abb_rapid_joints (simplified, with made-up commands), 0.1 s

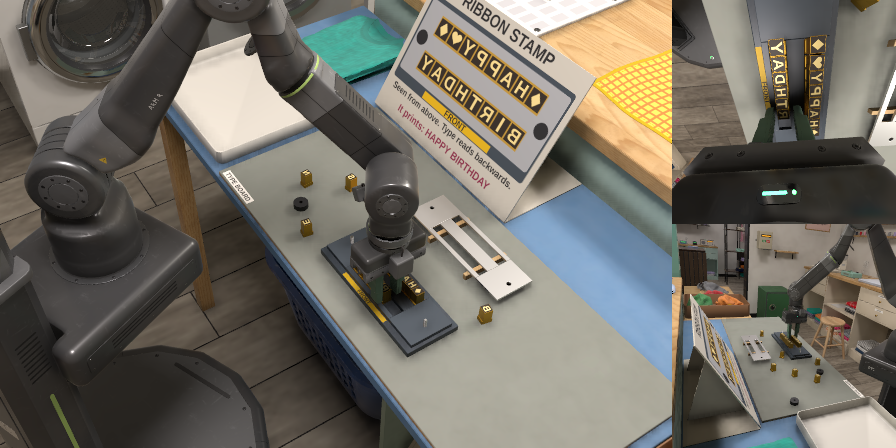R joints 58 46 92 0 42 55, 256 -444 52, 0 0 -100, 92 -40 0, 26. Torso joints 445. Base. Camera -471 -849 1072, 57 39 -72, 56 -83 -1
MoveAbsJ [58.4,46.4,91.8,-0.2,41.7,55.5], v10, fine, tool0;
g_MoveTo 26.2;
Set_torso [445.4];
Set_base [0.0,0.0,0.0];

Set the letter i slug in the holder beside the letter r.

MoveAbsJ [58.4,45.9,91.8,-0.2,42.2,55.4], v20, fine, tool0;
Set_base [0.0,0.2,0.0];
